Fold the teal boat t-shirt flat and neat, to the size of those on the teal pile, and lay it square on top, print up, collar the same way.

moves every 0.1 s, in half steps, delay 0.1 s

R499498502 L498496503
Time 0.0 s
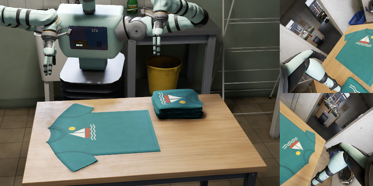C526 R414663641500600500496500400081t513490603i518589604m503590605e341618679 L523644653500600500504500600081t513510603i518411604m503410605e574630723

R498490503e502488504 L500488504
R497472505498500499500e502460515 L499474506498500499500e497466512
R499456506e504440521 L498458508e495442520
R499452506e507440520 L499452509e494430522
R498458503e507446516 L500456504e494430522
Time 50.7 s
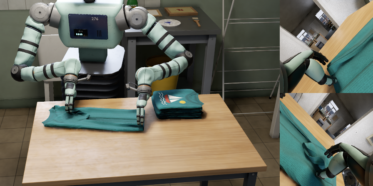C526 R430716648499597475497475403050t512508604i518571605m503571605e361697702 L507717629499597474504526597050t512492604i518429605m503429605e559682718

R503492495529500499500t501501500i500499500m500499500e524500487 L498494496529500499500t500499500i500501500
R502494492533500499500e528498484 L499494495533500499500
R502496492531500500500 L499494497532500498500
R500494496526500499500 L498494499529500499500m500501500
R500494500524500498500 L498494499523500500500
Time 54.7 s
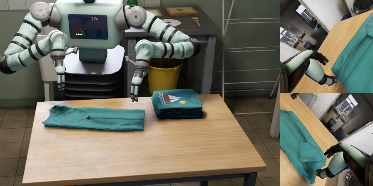C526 R420690657500600500514500401049t513509604i518570605m503570605e352681689 L502693639500600500521500598049t512491604i518430605m503430605e566662706

hold
R543498502500484500500t500501500 L503498495500514500500t500499500
R582500502501470503500 L505498487499526502500
R595500501501466503500t500505500i500497500m500498500 L506500485497528501500t500495500i500503500m500502500
R592500501499466502500t500502500i500498500 L506500485497528501500t500498500i500502500
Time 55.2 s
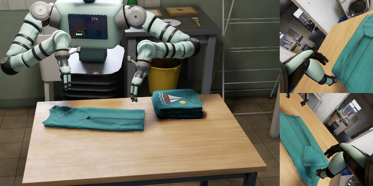C526 R429691657499600500525501403048t513509604i518570605m503570605e358681686 L503693637500600500530500595048t512491604i518430605m503430605e566662707

R589500504500466500500t500505500i500497500e566506486 L504500486499528502500t500496500i500502500
R584500503500468500500t499500500m500498500 L503500488500528500500t501492499i500505499m500503499
R581502501498468499500t500503500i500498500m500499500 L503500488498526499500t500498500i500501500m500501500
R578504502498468499500t500499500m500498500 L503502488497526501500t500501500
R575504503500470500500 L502504489499526502500i500499500m500501500
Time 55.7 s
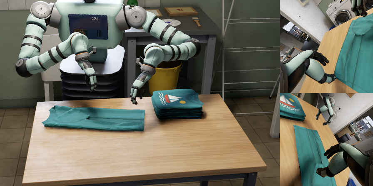C526 R454692656497600500554502416042t513513604i518567605m504568605e376681681 L505694633499600499555501584038t513484604i518435605m503433605e566663707

R573504502500472500500t500500501i500499500m500498500e539466477 L503504490499526502500t500502500i500501500
R571506502500472500500t500501500e529448466 L503504490499524502500
R564506501500474500500t500501500m500499500e533458476 L502506492499524502500t500499500m500502500
R560508501498474499500t500505500i500497500m500498500e540480491 L502506492497524501500t500495500i500502500m500501500
R559508503498474499500t499500500i500499500m500499500 L502506492497524501500t500498500m500501500
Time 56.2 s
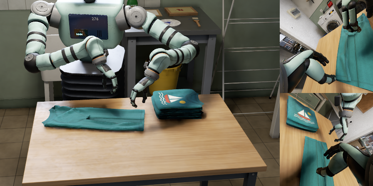C526 R474694656495600499574503433040t513513605i518566605m504566605e388672675 L506696629497600499574503568040t513487604i518435605m503434605e564665705

R555508505500476500500t500504500i500497500m500498500 L501506494500522500500t500497500i500502500
R552510503500478500500t500500499i500499500m500499500 L500508496500522500500t500493499i500505499m500503500
R548510501498480499500t500501500 L500508496499522502500t500499500i500501500m500500501
R544510501498480499500 L500508496499522502500t500495499i500503500m500502500
R540512503500480500500i500499500m500499500 L500510496497522501500t500503500i500499500m500501500
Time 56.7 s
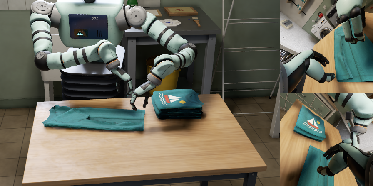C526 R490698656494600498587504451035t513516604i518563605m504564605e400669676 L507699627496600498587505550031t513481604i518439605m503436605e561667702

R537512504500480500500m500499500e531484502 L500510496497520501500t500502500i500499500m500501499
R531512502500482500500t500504500i500497500m500498500e525474496 L499510497499520502500i500499500m500501500
R528512503500484500500t500501500i500498500m500498500e524472495 L500510500500520500500t500500501i500501500m500502500
R525512501498486499500t500505500i500497500e523478497 L499510502500520500500t500497500i500502500m500501500
R521514501498486499500t500499500i500501500e522484502 L497512501499520502500t500499500i500501500m500501500
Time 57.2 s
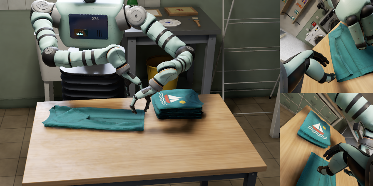C526 R500702656493600497595505468031t513518605i518561605m504562605e408664676 L507703625494600498595506531032t513483604i518438605m503438605e558669699

R518518501500486500500t500499500i500501500e521486503 L499516502499520502500
R515522502500486500500i500501500e521486503 L499520502499520502500t500501500
R514530504498486499500e520490505 L499528502499520502500
R512534503498486499500e521494508 L499532502499522502500
R511536502498488499500e523496509 L498532503499520502500
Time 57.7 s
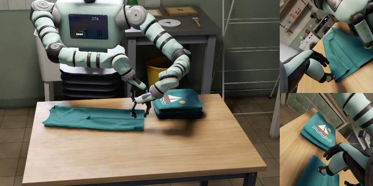C526 R506709656494600495598505481031t513517605i518561605m504561605e414660676 L507709625491600499599509511030t513482604i518439605m503439605e553672695

R509536501498490499500e523498509 L498532503499516502500
R504530500497494501500e518502509 L499528502499512502500
R502524504498496499500e514504508 L497522501500508500500
R500516504e510502506 L499516502
R498510503e509498505 L498510503
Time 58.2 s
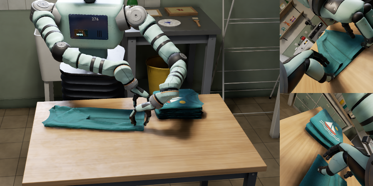C526 R509719656494600494599505490031t513517605i518561605m504561605e418660678 L507719625489599500599511497030t513482604i518439605m503439605e549675693

R498508503e508498502 L498508503500500500500
R498506503e508498502 L499506502
R497504501e506496501 L499504502
R497502501e506494501 L499502502
hold
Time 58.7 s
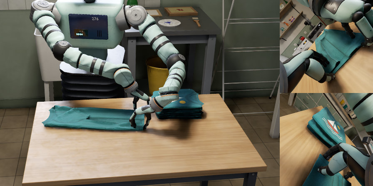C526 R509722656494600494599505490031t513517605i518561605m504561605e419658679 L507722625489599500599511496030t513482604i518439605m503439605e548676693

hold
R498500503
R498502503t500502500i500498500m500498500 Lt500499500i500502500m500502500
R496502502t501507499i500496499e504496500 Lt500495500m500501500
Rt501513497i500492498m500496499e503496499 Lt501489498i500506499m500503499
Rt502517496i500489498m500495499 Lt501484496i500509498m500505499
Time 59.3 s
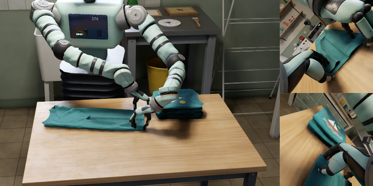C526 R508722656494600494599505490029t512518604i518560605m504560605e420657678 L507722625489599500599511496029t513481604i518440605m503439605e547676693

Rt501514497i500493499 L497500501t501486496i500509498m500506499
Rt501506499i500497500 Lt500494499i500505499m500504500
Rt500503500i500498500m500498500 Lt500497500i500504500m500503500
Rt500501500i500499500 Lt500500501i500502500
R496500502t501505499i500496499m500497500 Lt500496499i499504499m500503499
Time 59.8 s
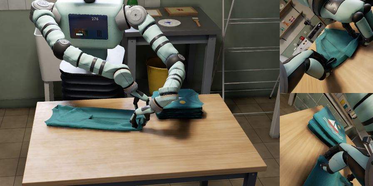C526 R508722656494600494599505490011t513530602i518552604m504555604e420657678 L507722625489599500599511496008t514467602i518449604m504445604e547677693

Rt501504499 Lt500498500i500503500m500503500
R495500501t501509497i499494498m500496499 Lt501494498i500505499m500504500
Rt501510497i499493498 Lt501493498i500506499
R496500502m500497499 Lt501492497i500507498m500504499
R496500502m500497499 Lm500504499
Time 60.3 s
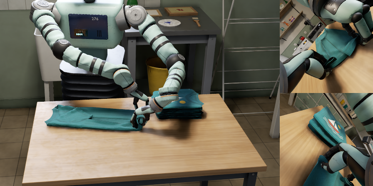C526 R508722656494600494599505490006t512532602i517550604m504552604e419657678 L507722625489599500599511496004t514466602i518450604m503448604e547677693

Rt502509497i500494498 Lt500492497i499507498m500505499
Ri500493498
R496500502m500497499 Lt500491497
Lt501491497i500507498
Rt502509497 L499500502
Lt501490496i500508497m500505498
Rm500497499
Ri500492498
Rt502509497m500496499
hold
Rt502510497
Ri499492497m500496499
hold
Rt502511496
hold
R497498501i500491497 L499498502
R496488502 L499488502
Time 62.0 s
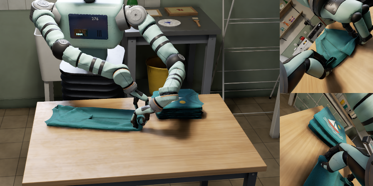C526 R508722656494600494599505490005t512533603i517549605m503551605e419657678 L507722625489599500599511496003t514466602i518451604m503450604e547677693

R495476501m500496498 L498476503499500497500
R493468503499500497500 L496468502500500496500
R492464505m500495498e489474487 L493466503
R491464504499500497500e490464485 L491464504499500497500
R489462503e488468486 L491462504499500497500
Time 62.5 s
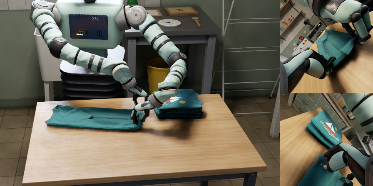C526 R507717656495600493599504490004t513533603i518549605m503550604e416652675 L507716625491600501600509496003t514466602i518451604m503451604e549674692

R486460503501500498500e482476487 L487462502499500497500
R485460502500500496500e478478487 L483460501499500497500
R481460505 L482458503500500496500
R476458505499500497500 L479458504
R473458502499500497500 L475458504499500497500
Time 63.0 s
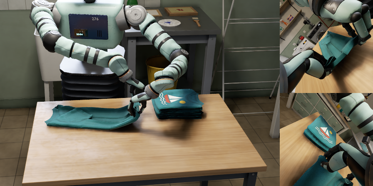C526 R503706656498600493599501489004t513533603i518549605m503550604e411644670 L503706626495600500600505497003t514466602i518451604m503451604e551669691

R470458503502500497500 L470458503500500496500
R466458506502500497500 L466458503500500496500
R462460505500498496500 L463458504500500496500
R459462503 L459460503500500496500
R456462504499500497500e451490492 L456462504
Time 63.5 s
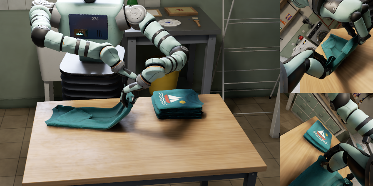C526 R495695656502600493599497490004t513533603i518549605m503550604e399637666 L495695626499600500600501497003t514466603i518451604m503451604e550664687

R452464506500500496500 L451464504499500497500
R448468506500500496500 L448468506500500496500
R444472504 L443470506500500496500
R442474503501500498500 L441472505499500495500
R440478504500500496500 L440476504
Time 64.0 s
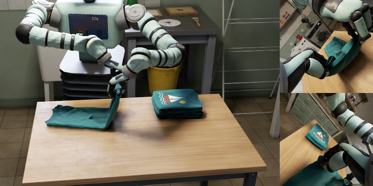C526 R482687657506600492599494490004t513533603i518549605m503550604e384633665 L482687627503600500600497497003t514466603i518451604m503451604e545659680

R439482505500500496500 L439482505499500497500
R436488506 L437486504500500496500
R436492506499500497500 L437488504500500496500e452498471
R434496505500500496500 L436494506499500495500
R435500503500500496500 L436500506499500495500
